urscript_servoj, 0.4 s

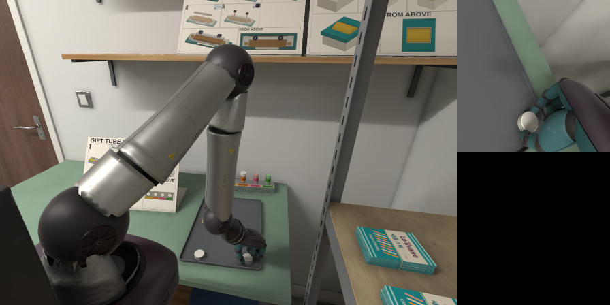R joints 33 55 3 129 15 -41 -2, 379 -206 21, 0 0 -100, 70 -71 0, 15, tips 15 26 125, 15 68 126, 7 44 67, -10 41 59, -21 40 54. Torso joints 781. Base. Camera -158 -270 612, 89 21 -40, 23 -97 1
servoj([0.5847, 0.9609, 0.0463, 2.2441, 0.2637, -0.7178, -0.0346])
rq_move(214)
set_thumb([0.015, 0.026, 0.125])
set_index([0.015, 0.068, 0.126])
set_middle([0.007, 0.044, 0.067])
set_ring([-0.010, 0.041, 0.059])
set_little([-0.021, 0.040, 0.054])
set_torso([0.781])
set_base([0.000, 0.000, 0.0000])

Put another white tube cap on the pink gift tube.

servoj([0.5528, 0.8133, 0.0658, 2.0937, 0.3091, -0.3497, -0.0736])
rq_move(253)
set_thumb([0.015, 0.032, 0.124])
set_index([0.016, 0.061, 0.124])
set_little([-0.021, 0.041, 0.053])
